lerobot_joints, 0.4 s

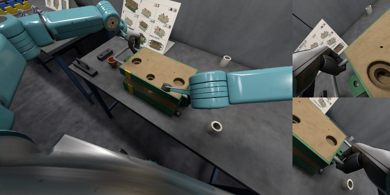R joints 98 21 -101 128 54 -102 124, 404 -69 146, 1 0 -100, 95 -30 1, 0, tips 16 42 123, 24 53 126, 3 48 123. L joints 91 45 -90 83 71 -51 26, 627 244 146, 1 0 -100, -95 30 -1, 0, tips 15 -44 123, 21 -53 125, 5 -48 124. Torso joints 333. Base. Camera 130 22 526, 52 17 -84, 30 -95 0
{"right_j1.pos": 98.2, "right_j2.pos": 21.2, "right_j3.pos": -101.1, "right_j4.pos": 128.5, "right_j5.pos": 53.9, "right_j6.pos": -102.3, "right_j7.pos": 124.3, "right_grip.pos": 0, "right_thumb_x.pos": 15.7, "right_thumb_y.pos": 41.7, "right_thumb_z.pos": 123.2, "right_index_x.pos": 24.0, "right_index_y.pos": 52.6, "right_index_z.pos": 125.9, "right_middle_x.pos": 3.3, "right_middle_y.pos": 48.0, "right_middle_z.pos": 123.0, "left_j1.pos": 90.8, "left_j2.pos": 45.5, "left_j3.pos": -89.5, "left_j4.pos": 82.8, "left_j5.pos": 71.1, "left_j6.pos": -51.4, "left_j7.pos": 25.6, "left_grip.pos": 0, "left_thumb_x.pos": 15.4, "left_thumb_y.pos": -43.8, "left_thumb_z.pos": 122.9, "left_index_x.pos": 20.7, "left_index_y.pos": -53.3, "left_index_z.pos": 124.8, "left_middle_x.pos": 5.4, "left_middle_y.pos": -47.8, "left_middle_z.pos": 123.7, "t1.pos": 333.4, "forward.pos": 0.0, "left.pos": 0.0, "turn_left.pos": 0.0}

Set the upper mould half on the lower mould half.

{"right_j1.pos": 97.8, "right_j2.pos": 21.3, "right_j3.pos": -101.8, "right_j4.pos": 129.1, "right_j5.pos": 53.1, "right_j6.pos": -102.4, "right_j7.pos": 124.8, "right_grip.pos": 0, "right_thumb_x.pos": 19.8, "right_thumb_y.pos": 72.7, "right_thumb_z.pos": 106.7, "right_index_x.pos": 19.1, "right_index_y.pos": 34.4, "right_index_z.pos": 117.6, "right_middle_x.pos": 4.9, "right_middle_y.pos": 38.6, "right_middle_z.pos": 117.2, "left_j1.pos": 90.4, "left_j2.pos": 45.9, "left_j3.pos": -89.6, "left_j4.pos": 83.5, "left_j5.pos": 70.1, "left_j6.pos": -51.0, "left_j7.pos": 26.5, "left_grip.pos": 0, "left_thumb_x.pos": 19.2, "left_thumb_y.pos": -72.1, "left_thumb_z.pos": 107.9, "left_index_x.pos": 20.0, "left_index_y.pos": -38.8, "left_index_z.pos": 117.8, "left_middle_x.pos": 5.1, "left_middle_y.pos": -35.8, "left_middle_z.pos": 115.9, "t1.pos": 333.4, "forward.pos": -0.1, "left.pos": -0.2, "turn_left.pos": 0.0}
